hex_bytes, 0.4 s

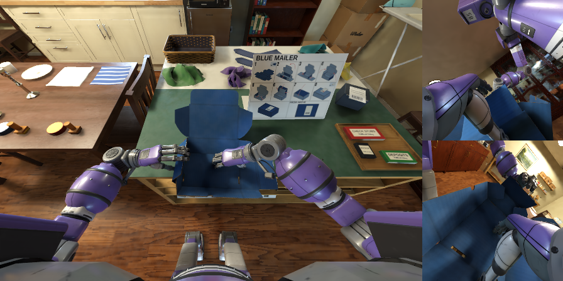R 76 563 234, -2 99 15, -100 -3 3, 96, tips 15 -13 122, 21 101 126, 4 107 125, -13 107 122. L -114 476 208, 85 53 2, -53 85 -1, 96, tips 16 11 123, 21 -105 124, 4 -106 126, -13 -107 122. Base. Head 0 57. Camera 578, 0 84 54, 100 0 0

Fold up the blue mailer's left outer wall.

8008008008008008001858008008008008008008008008008008008007BD7C06085F37D77E02827FE80B7FC7FF8DA80C8018D17FA8018C1802800800800800800
